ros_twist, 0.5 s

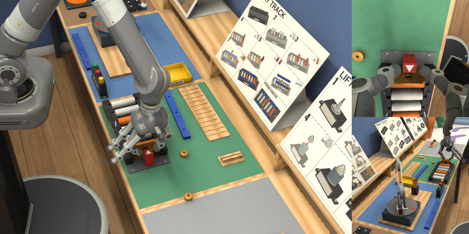R 479 -145 77, -7 -1 -100, -95 -31 7, 35, tips 0 -30 175, 30 122 159, 0 28 178, -30 116 164. Base. Camera 489 -1245 1238, 5 73 -68, 100 -6 1

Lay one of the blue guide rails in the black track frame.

twist: {linear: {x: 0.000, y: 0.000, z: 0.024}, angular: {x: 0.00, y: 0.00, z: 0.00}}
gripper: {position: 0.036}
thumb: {thumb_x: 0.000, thumb_y: 0.000, thumb_z: 0.000}
index: {index_x: 0.000, index_y: 0.004, index_z: -0.002}
middle: {middle_x: 0.000, middle_y: 0.000, middle_z: 0.000}
ring: {ring_x: 0.000, ring_y: 0.000, ring_z: 0.000}
cmd_vel: {linear: {x: 0.000, y: 0.000}, angular: {z: 0.000}}
